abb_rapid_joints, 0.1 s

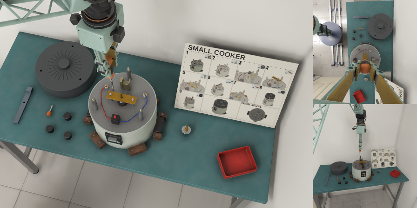R joints 29 32 90 0 59 -110, 730 -389 1151, -2 1 -100, 99 -16 -2, 32. Torso joints 146. Base. Camera 168 -679 2141, 43 10 -90, 24 -97 0
MoveAbsJ [29.1,32.3,89.6,0.1,59.3,-110.1], vmax, fine, tool0;
g_MoveTo 31.5;
Set_torso [146.0];
Set_base [0.0,0.0,0.0];

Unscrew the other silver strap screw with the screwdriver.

MoveAbsJ [29.3,32.4,89.2,-0.2,59.4,-90.7], vmax, fine, tool0;
g_MoveTo 0.2;
Set_base [0.0,-0.1,0.0];
